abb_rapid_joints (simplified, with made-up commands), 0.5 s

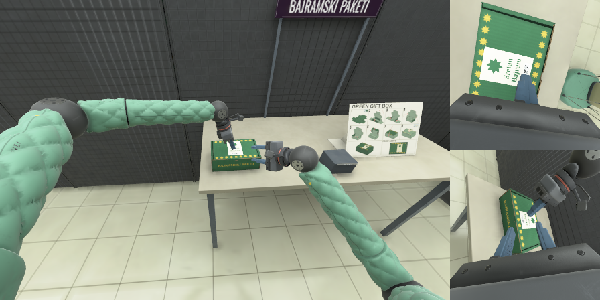R joints 13 36 -13 133 -133 63 112, 683 -177 184, 69 58 -43, 53 0 85, 44. L joints 91 23 -101 91 98 -60 -24, 811 -99 127, 0 -34 -94, -100 0 0, 0. Torso joints 651. Base. Camera 150 -11 642, 78 -6 -63, -7 -100 0
T_ROB_R: MoveAbsJ [13.2,35.6,-13.4,133.3,-133.4,62.9,112.0], v10, fine, tool0;
T_ROB_R: g_MoveTo 43.8;
T_ROB_L: MoveAbsJ [91.0,22.6,-101.0,91.0,98.4,-60.5,-24.4], v10, fine, tool0;
T_ROB_L: g_MoveTo 0.0;
Set_torso [651.4];
Set_base [0.0,0.0,0.0];

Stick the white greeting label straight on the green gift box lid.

T_ROB_R: MoveAbsJ [13.7,35.7,-13.3,133.4,-133.0,63.3,112.2], v10, fine, tool0;
T_ROB_L: MoveAbsJ [93.8,32.8,-100.4,94.7,100.7,-62.8,-25.8], v300, fine, tool0;
T_ROB_L: g_MoveTo 32.7;
Set_torso [646.6];
Set_base [-0.1,0.0,-0.1];
